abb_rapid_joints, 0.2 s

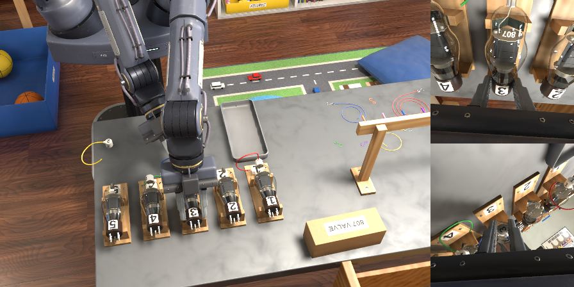R joints -45 68 -25 95 10 -24 38, 601 86 854, 75 33 -57, 0 87 50, 17. L joints -13 75 -14 37 -11 52 13, 746 89 858, 34 0 -94, 1 100 0, 34. Torso joints 503. Camera 1323 52 1768, -64 10 -77, 17 99 -1
T_ROB_R: MoveAbsJ [-45.2,68.2,-24.8,94.7,10.2,-23.8,38.0], vmax, fine, tool0;
T_ROB_R: g_MoveTo 17.0;
T_ROB_L: MoveAbsJ [-13.4,74.6,-14.0,37.3,-10.7,52.3,13.1], vmax, fine, tool0;
T_ROB_L: g_MoveTo 33.9;
Set_torso [502.5];

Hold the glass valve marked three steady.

T_ROB_R: MoveAbsJ [-44.2,69.2,-24.4,92.7,9.5,-22.9,37.9], vmax, fine, tool0;
T_ROB_R: g_MoveTo 0.0;
T_ROB_L: MoveAbsJ [-13.3,74.7,-13.9,37.2,-10.6,52.4,13.1], vmax, fine, tool0;
T_ROB_L: g_MoveTo 0.4;
